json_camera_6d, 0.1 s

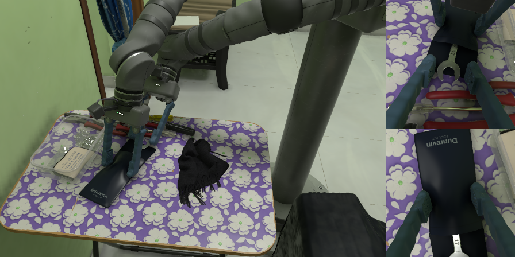R -179 88 808, -19 92 35, -90 -31 32, 59. L -131 21 878, -30 94 -16, -93 -25 27, 44. Camera 630, 1 -74 -67
{"right": {"position": [-0.179, 0.088, 0.808], "rotation": [-0.403, 0.254, -0.879, -0.896, -0.305, 0.323], "gripper": 0.059}, "left": {"position": [-0.131, 0.021, 0.878], "rotation": [-0.211, -0.225, -0.951, -0.931, -0.251, 0.266], "gripper": 0.044}}

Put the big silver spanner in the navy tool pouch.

{"right": {"position": [-0.179, 0.089, 0.809], "rotation": [-0.403, 0.254, -0.879, -0.896, -0.306, 0.322], "gripper": 0.059}, "left": {"position": [-0.130, 0.018, 0.881], "rotation": [-0.212, -0.219, -0.953, -0.932, -0.248, 0.264], "gripper": 0.044}}
